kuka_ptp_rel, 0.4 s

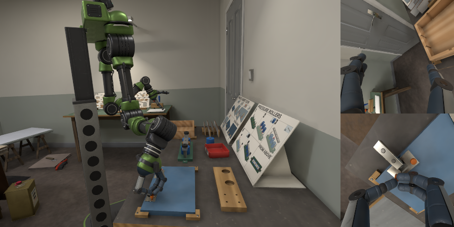R joints 87 6 94 -39 -90 -106, 33 -663 41, 0 0 -100, 96 27 0, 0, tips 0 -8 129, 12 8 131, -12 7 131. L joints 0 -8 137 11 -108 16, 512 205 245, 86 1 -51, -49 -28 -83, 126, tips 0 75 145, 12 -74 147, -12 -74 147. Torso joints 686. Base. Camera -157 -1220 443, 44 88 -20, 89 -46 -5

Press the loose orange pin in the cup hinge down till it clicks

R: PTP_REL {A1 -0.27, A2 -0.25, A3 -0.90, A4 -0.05, A5 0.73, A6 0.93}
R: SET_thumb({thumb_x 0.0, thumb_y 14.9, thumb_z -12.9})
R: SET_index({index_x 0.0, index_y -12.3, index_z -8.4})
R: SET_middle({middle_x 0.0, middle_y -12.3, middle_z -8.4})
